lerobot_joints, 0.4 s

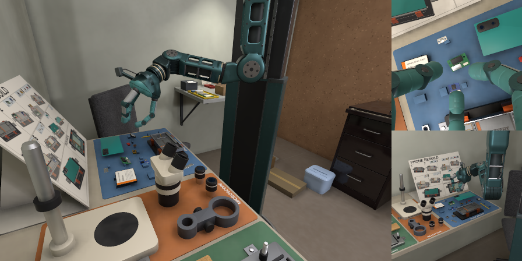R joints 66 -9 110 60 -68 94, 346 -267 942, 45 -24 -86, -89 -17 -42, 33, tips 0 -27 152, 21 12 152, -21 12 152. Torso joints 807. Base. Camera 769 213 1160, -80 -46 -38, -50 86 2
{"j1.pos": 65.9, "j2.pos": -9.2, "j3.pos": 109.5, "j4.pos": 59.9, "j5.pos": -68.5, "j6.pos": 93.7, "grip.pos": 23, "thumb_x.pos": 0.0, "thumb_y.pos": -26.6, "thumb_z.pos": 152.3, "index_x.pos": 20.9, "index_y.pos": 12.1, "index_z.pos": 152.0, "middle_x.pos": -20.9, "middle_y.pos": 12.1, "middle_z.pos": 152.0, "t1.pos": 806.9, "forward.pos": 0.0, "left.pos": 0.0, "turn_left.pos": 0.0}

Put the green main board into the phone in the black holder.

{"j1.pos": 64.5, "j2.pos": -7.9, "j3.pos": 103.1, "j4.pos": 60.4, "j5.pos": -64.7, "j6.pos": 93.0, "grip.pos": 23, "thumb_x.pos": 0.0, "thumb_y.pos": -25.5, "thumb_z.pos": 152.8, "index_x.pos": 21.8, "index_y.pos": 12.4, "index_z.pos": 152.7, "middle_x.pos": -21.8, "middle_y.pos": 12.4, "middle_z.pos": 152.7, "t1.pos": 806.9, "forward.pos": 0.0, "left.pos": 0.0, "turn_left.pos": 0.0}
